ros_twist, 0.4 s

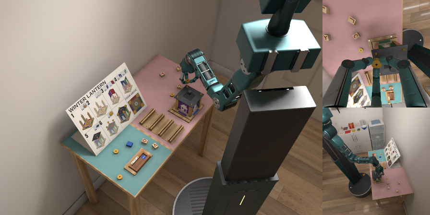R 498 146 181, 0 0 -100, -99 -12 0, 19, tips 0 -17 151, 16 9 151, -16 9 152. Base. Camera -717 431 1469, 62 -7 -78, -10 -99 1

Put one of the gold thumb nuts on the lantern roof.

twist: {linear: {x: 0.002, y: -0.002, z: -0.018}, angular: {x: 0.00, y: 0.00, z: 0.00}}
gripper: {position: 0.005}
thumb: {thumb_x: 0.000, thumb_y: 0.000, thumb_z: 0.000}
index: {index_x: 0.000, index_y: 0.000, index_z: 0.000}
middle: {middle_x: 0.000, middle_y: 0.000, middle_z: 0.000}
cmd_vel: {linear: {x: 0.000, y: 0.000}, angular: {z: 0.000}}
